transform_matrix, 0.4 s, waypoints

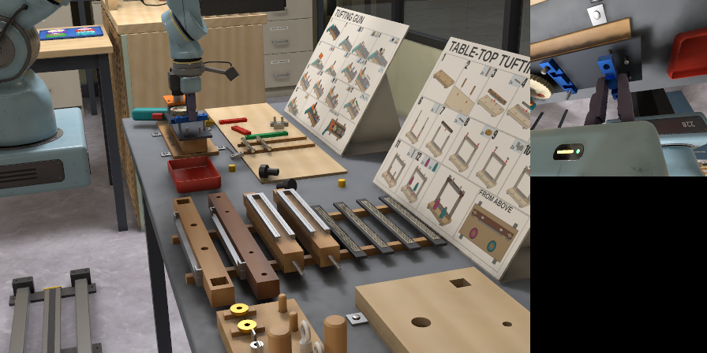R 412 110 841, 0 1 -100, -1 -100 -1, 15. Base. Camera 177 -1373 1218, 24 91 -33, 96 -27 -4
matrix: 1.000 -0.006 0.004 0.412 -0.006 -1.000 0.006 0.110 0.004 -0.006 -1.000 0.841; gripper: 0.015
base: 0.000 0.000 0.000

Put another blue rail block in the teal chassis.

matrix: 1.000 -0.006 0.005 0.411 -0.006 -1.000 0.007 0.110 0.005 -0.007 -1.000 0.830; gripper: 0.009
